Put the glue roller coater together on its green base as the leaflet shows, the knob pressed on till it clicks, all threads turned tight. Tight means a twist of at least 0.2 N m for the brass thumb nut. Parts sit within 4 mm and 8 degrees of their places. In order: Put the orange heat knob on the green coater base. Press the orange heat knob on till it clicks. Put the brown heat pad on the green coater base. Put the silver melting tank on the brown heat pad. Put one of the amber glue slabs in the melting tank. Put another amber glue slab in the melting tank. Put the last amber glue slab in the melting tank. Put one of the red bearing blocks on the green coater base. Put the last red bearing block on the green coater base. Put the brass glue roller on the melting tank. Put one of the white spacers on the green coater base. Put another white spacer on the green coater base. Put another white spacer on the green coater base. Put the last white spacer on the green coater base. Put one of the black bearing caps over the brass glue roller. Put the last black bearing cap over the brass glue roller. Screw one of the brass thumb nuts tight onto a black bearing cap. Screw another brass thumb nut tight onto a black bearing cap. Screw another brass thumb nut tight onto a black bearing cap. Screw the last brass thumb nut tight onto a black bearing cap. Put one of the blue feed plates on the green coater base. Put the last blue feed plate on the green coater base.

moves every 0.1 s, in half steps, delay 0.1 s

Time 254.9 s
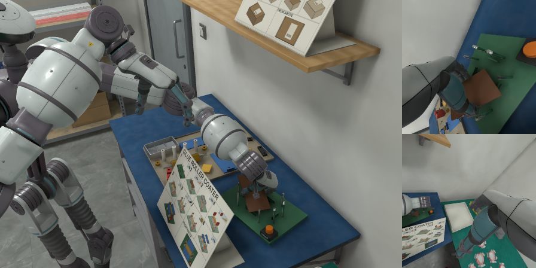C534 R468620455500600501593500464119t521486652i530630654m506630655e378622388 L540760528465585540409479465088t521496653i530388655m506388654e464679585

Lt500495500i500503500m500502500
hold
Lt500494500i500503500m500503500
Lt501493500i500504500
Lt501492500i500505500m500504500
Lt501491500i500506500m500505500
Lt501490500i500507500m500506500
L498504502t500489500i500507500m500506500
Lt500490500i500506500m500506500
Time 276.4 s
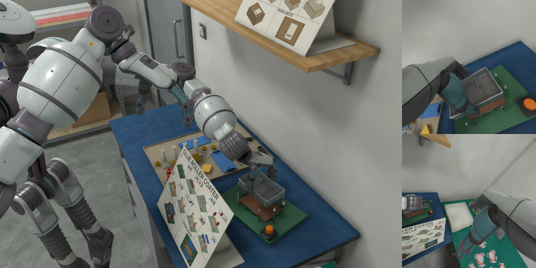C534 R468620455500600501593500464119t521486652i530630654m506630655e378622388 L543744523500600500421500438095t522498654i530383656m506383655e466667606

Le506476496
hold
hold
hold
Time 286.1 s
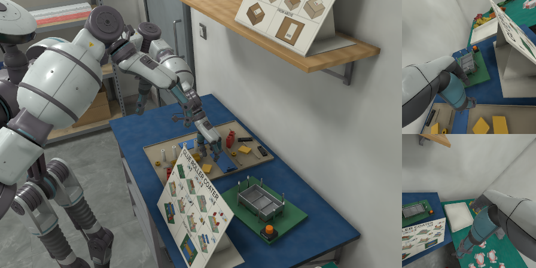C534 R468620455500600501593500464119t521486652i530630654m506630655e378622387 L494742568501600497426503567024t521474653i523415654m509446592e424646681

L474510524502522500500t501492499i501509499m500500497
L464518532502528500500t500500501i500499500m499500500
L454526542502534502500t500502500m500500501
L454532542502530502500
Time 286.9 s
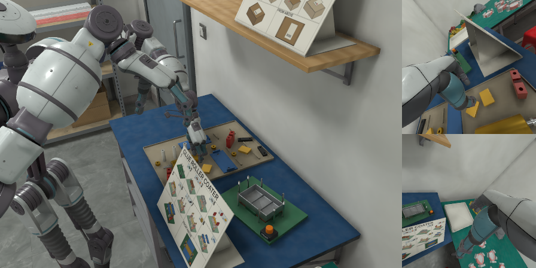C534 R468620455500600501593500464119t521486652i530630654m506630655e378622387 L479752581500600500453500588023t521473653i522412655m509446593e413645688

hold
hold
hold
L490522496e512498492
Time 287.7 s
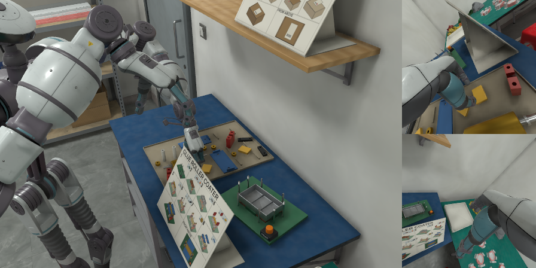C534 R468620455500600501593500464119t521486652i530630654m506630655e378622388 L475763580500600500453500588023t521472653i522412655m509446593e417647686

L494540496
L498522500
hold
hold
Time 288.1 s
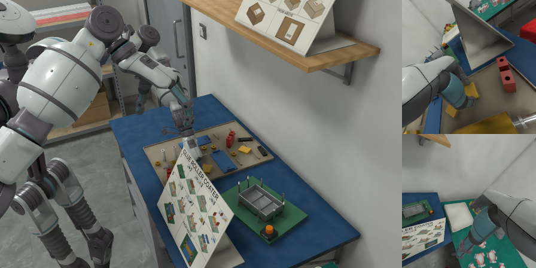C534 R468620455500600501593500464119t521486652i530630654m506630655e378622388 L473772578500600500454500589023t521473653i522413654m509446593e420650683

hold
Lt500498500
Lt500494500i500504500
Lt500491500i501507501
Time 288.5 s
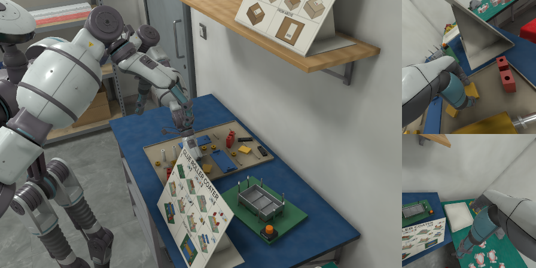C534 R468620455500600501593500464119t521486652i530630654m506630655e378622388 L473772578501600500454500589023t521472653i522413654m509446593e420650683

Lt500488500i501510501
Lt500496499i500504499
Lt501491497i502510497m500500497
Lt502485495i503516495m500501496
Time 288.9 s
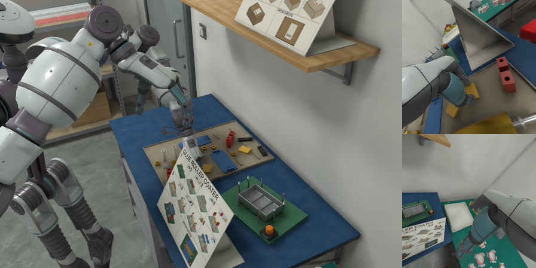C534 R468620455500600501593500464119t521486652i530630654m506630655e378622388 L473772578501600500454500589016t521467654i522415656m509446593e420650683

Lt502483495i503518495m500500496
Lm500500496
Lt501482496m500500496
Lm500500496
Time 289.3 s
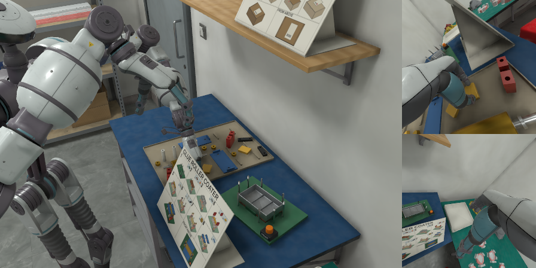C534 R468620455500600501593500464119t521486652i530630654m506630655e378622388 L473772578501600500454500589017t521467653i523415655m509446588e420650683

hold
Lm500500496
hold
L500498502m500500496
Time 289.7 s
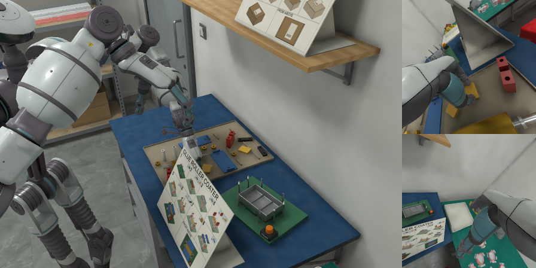C534 R468620455500600501593500464119t521486652i530630654m506630655e378622388 L473772578500600500454500589017t521467653i523415655m509446583e420650683

L500488502
L500466502m500499498
L500442500
L500422500
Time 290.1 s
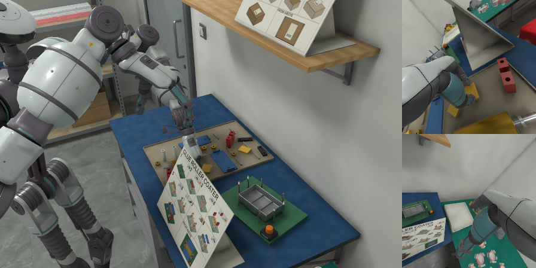C534 R468620455500600501593500464119t521486652i530630654m506630655e378622388 L473769579500600500454500589017t521467653i523415655m509446579e419649684

L502412498
L506408496
L518408488500504500500
L542426470502520500500
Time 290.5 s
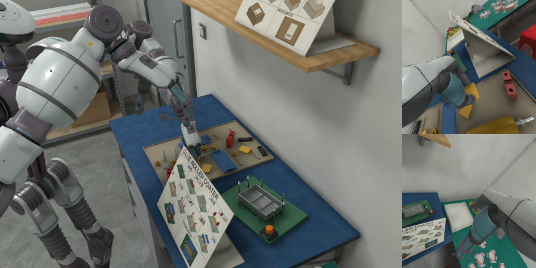C534 R468620455500600501593500464119t521486652i530630654m506630655e378622388 L474751578500600500454500589017t521467653i523415655m509445579e412644689

L564452456502536502500e566492458
L578478445500548502500
L588494439500556502500
L588504439500560502500
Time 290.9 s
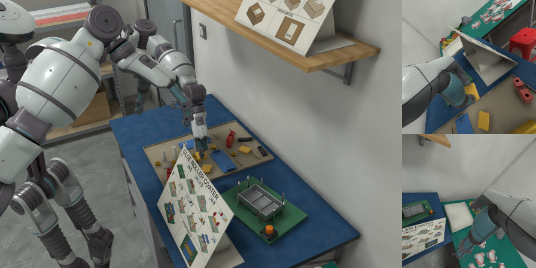C534 R468620455500600501593500464119t521486652i530630654m506630655e378622388 L486738570501600501476500597017t521467653i523415655m509445579e423643682

L586500439500560500500
L582500441500562498500e597520389
L582502439500562498500e595520377
L586502437502562500500e589524363
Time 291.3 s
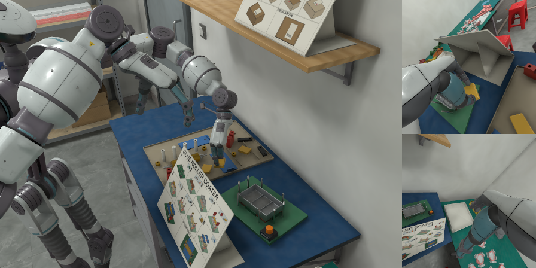C534 R468620455500600501593500464119t521486652i530630654m506630655e378622388 L505739557500600500522500598017t521467653i523415655m509445579e445647660

L588506437502562500500e583526347
L588502439502558498500e571520341
L580504443502550498500e557520338
L564512454504540498500e541520356
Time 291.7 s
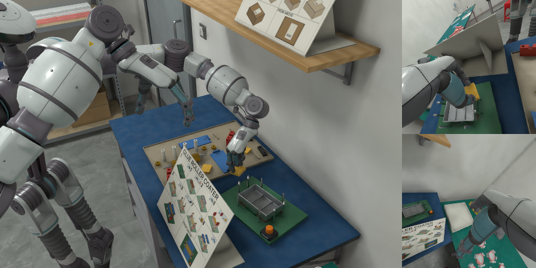C534 R468620455500600501593500464119t521486652i530630654m506630655e378622388 L524738543499600499563501578017t521467653i523415655m509445579e463652629

L550520466504528498500e527520378
L532526482504516498500
L516526494
L506520502
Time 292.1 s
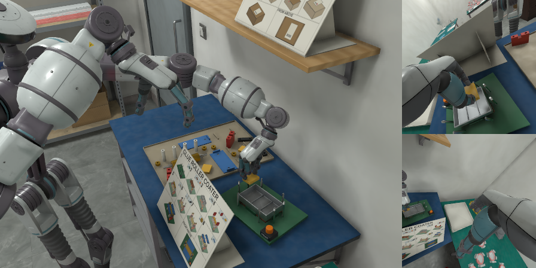C534 R468620455500600501593500464119t521486652i530630654m506630655e378622387 L535742535498600499579502562017t521467653i523415655m509445579e469657602

hold
hold
hold
hold
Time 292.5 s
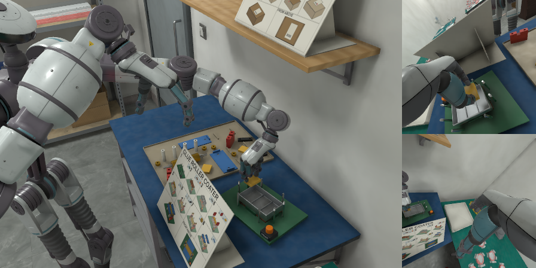C534 R468620455500600501593500464119t521486652i530630654m506630655e378622388 L535744535499600500579501562017t521467653i523415655m509445579e469658601

hold
L500522498506498504500
L500544494512498508500
L500564494510498506500
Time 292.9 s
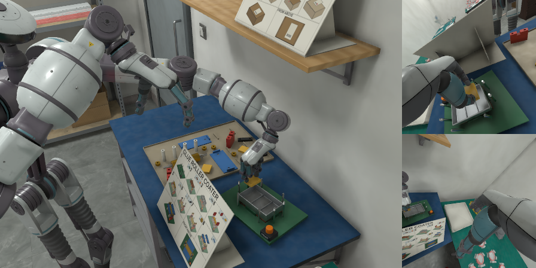C534 R468620455500600501593500464119t521486652i530630654m506630655e378622387 L536746535498600502578500562017t521467653i523415655m509445579e469659599

L502568496
L500560500
L500544502e494522470
L500522502
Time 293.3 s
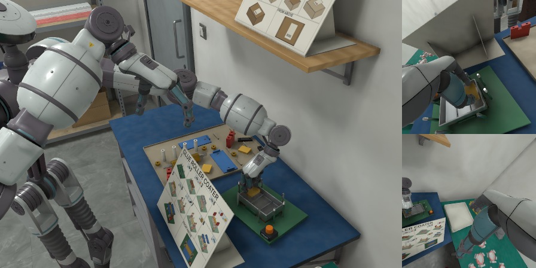C534 R468620455500600501593500464119t521486652i530630654m506630655e378622387 L535760534495600506578500563017t521467653i523415655m509445579e468669587

L498508500
hold
hold
hold
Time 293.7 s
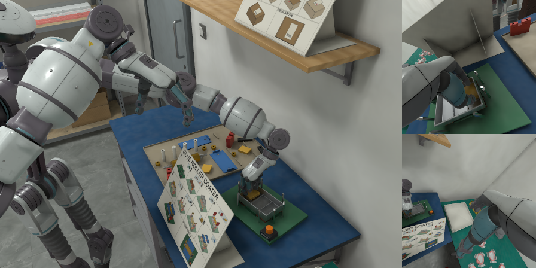C534 R468620455500600501593500464119t521486652i530630654m506630655e378622388 L535762535496600506578500563017t521467653i523415655m509445579e467670585

hold
L500502500
L500506500
L500510500
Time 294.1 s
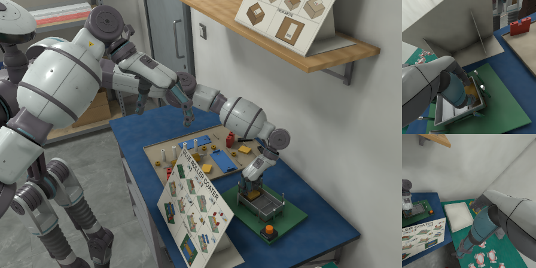C534 R468620455500600501593500464119t521486652i530630654m506630655e378622388 L535763535496600506578500563017t521467653i523415655m509445579e467670585

L500512500
L502512500
L502512500
L500508500
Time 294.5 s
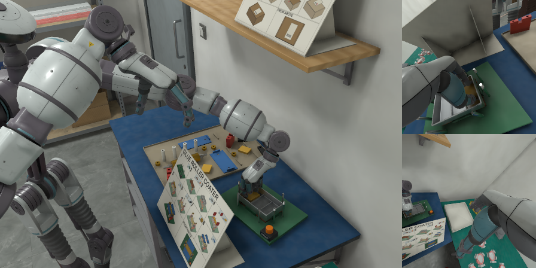C534 R468620455500600501593500464119t521486652i530630654m506630655e378622387 L535765535495600506578500563017t521467653i523415655m509445579e467672583

L500500500
L500500500
hold
hold
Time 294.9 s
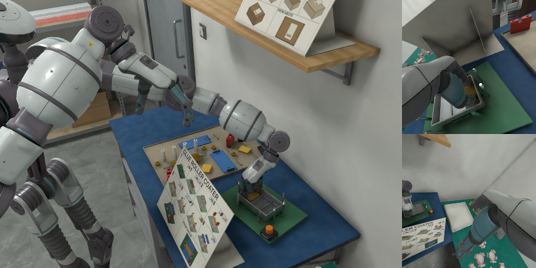C534 R468620455500600501593500464119t521486652i530630654m506630655e378622387 L535765535496600506578500563017t521468653i523415655m509445579e467672582

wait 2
Lt502483496i502517496m500499500
Lt501488497i501512497m500500504
Lt501498499i500503499m500500507
Lt500503500i499498500m500502510
Lt500504500i499497500m500501510
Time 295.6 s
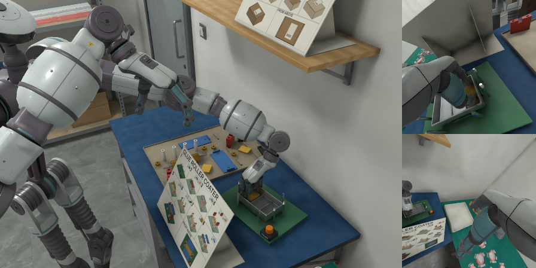C534 R468620455500600501593500464119t521486652i530630654m506630655e378622388 L535765535496600506578500563018t521468653i523415655m509445583e467672583

Lt500504500
Lt501502500
hold
hold
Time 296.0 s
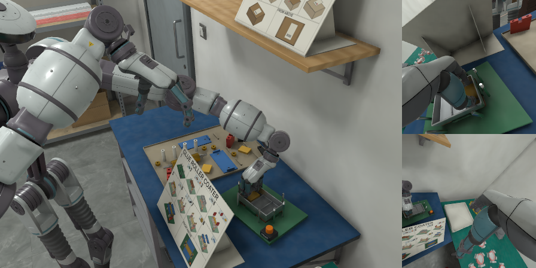C534 R468620455500600501593500464119t521486652i530630654m506630655e378622388 L535765535496600506578500563022t521472653i522412655m509446592e467672583

hold
L500494500
L500470500502500500500
L500444500
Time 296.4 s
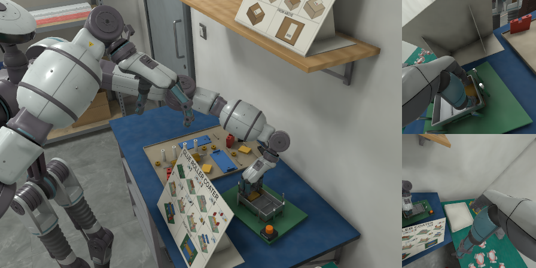C534 R468620455500600501593500464119t521486652i530630654m506630655e378622387 L535765535496600506578500563022t522472653i522412655m509446592e467672583

L500424506502494498500i500501500
L498426518502486498500e507448580
L502446546500472498500e499458600
L503472574498460500500e487474618
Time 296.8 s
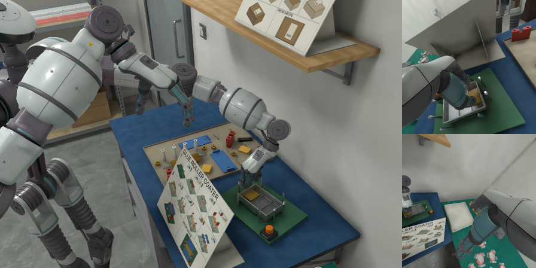C534 R468620455500600501593500464119t521486652i530630654m506630655e378622387 L535751536497600508575497567022t522472653i522413655m509446592e469662596

L503492598498448500500e475484636
L505498608498442498500e463486644
L505498608498438498500e455484640
L503498604498436498500e449484630
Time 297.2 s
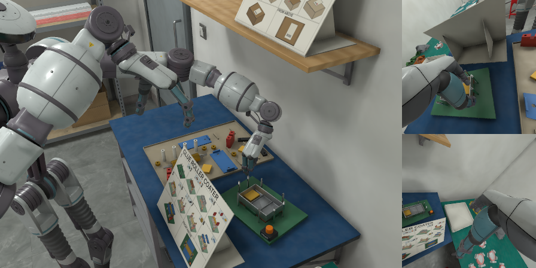C534 R468620455500600501593500464119t521486652i530630654m506630655e378622387 L536747555496600507546496588022t522472653i522413655m509446592e464657624

L503500598498436496500e445482620
L505498596498438496500
L503500596498438496500
L503502598498438496500
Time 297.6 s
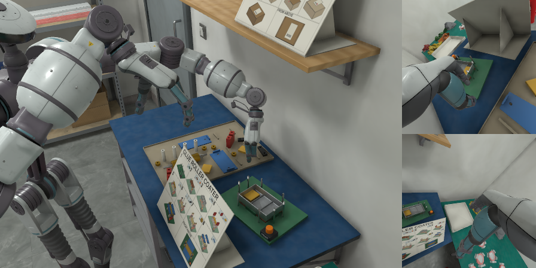C534 R468620455500600501593500464119t521486652i530630654m506630655e378622387 L537747576495600505501495600022t522472653i522413655m509446592e452653649

L505500598498438496500e437474584
L503498600498438494500
L503500602500438494500
L503502604500440496500
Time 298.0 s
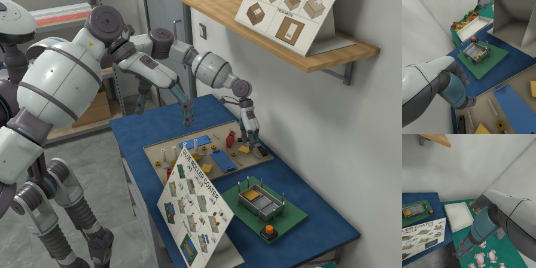C534 R468620455500600501593500464119t521486652i530630654m506630655e378622387 L538747597496600502455497589022t522472653i522413655m509446592e439648667

L503506598498446496500
L503512590498454494500e458484538
L503520574500466496500
L504524556500480498500
